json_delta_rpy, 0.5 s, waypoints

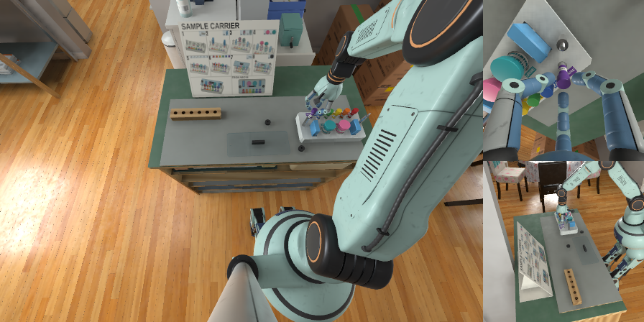R 476 -133 932, 0 0 -100, 96 28 -1, 30, tips 0 -23 147, 20 12 147, -20 11 147. Base. Camera 29 207 1493, 36 -2 -93, -4 -100 0

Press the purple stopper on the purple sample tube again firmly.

{"arm": {"position": {"x": 0.0, "y": 0.0, "z": -11.0}, "rotation": {"roll": 0.0, "pitch": -0.1, "yaw": 0.0}, "grip": 0.17, "thumb": {"thumb_x": 0.0, "thumb_y": 5.0, "thumb_z": 0.0}, "index": {"index_x": -4.0, "index_y": -3.0, "index_z": 0.0}, "middle": {"middle_x": 5.0, "middle_y": -3.0, "middle_z": 0.0}}, "base": {"forward": 0.0, "left": 0.2, "turn_left": 0.0}}
